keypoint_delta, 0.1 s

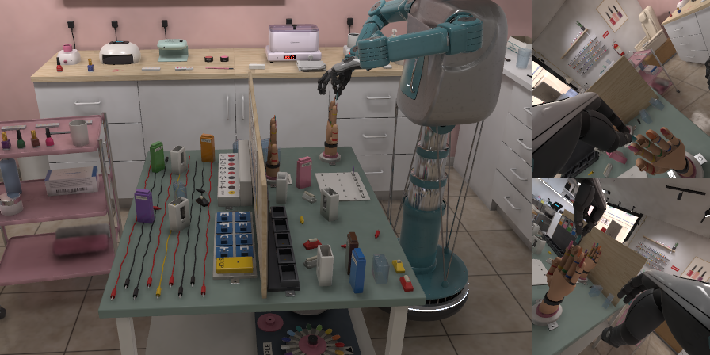R 263 714 2172, -26 89 -37, -82 -41 -40, 58, tips 15 10 124, 21 83 125, 4 83 125. L 265 636 1972, -16 99 -3, 97 16 15, 0, tips 15 -40 124, 17 -52 125, 6 -45 63. Base. Camera 921, 0 45 89, 100 0 0

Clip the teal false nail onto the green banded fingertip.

R500500500504502502496498499t500500500i500500500m500499500 L501501500499500501499500501t501489495i502512495m500500500
